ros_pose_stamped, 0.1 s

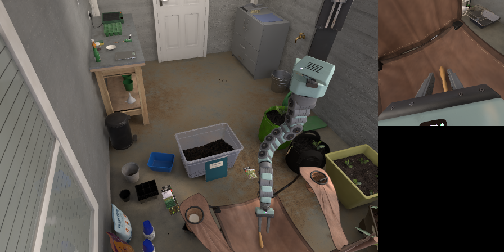R 697 -21 456, 61 19 -77, 31 -95 1, 40. Base. Camera 1562 -200 2032, -69 -28 -66, -37 93 0
pose: {position: {x: 0.6970, y: -0.0212, z: 0.4557}, orientation: {x: -0.928, y: -0.149, z: -0.338, w: 0.049}}
gripper: {position: 0.0401}
base: {forward: 0.0000, left: 0.0000, turn_left: 0.000}

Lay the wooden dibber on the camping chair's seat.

pose: {position: {x: 0.6901, y: -0.0244, z: 0.4767}, orientation: {x: -0.928, y: -0.149, z: -0.338, w: 0.055}}
base: {forward: 0.0000, left: -0.0001, turn_left: 0.000}
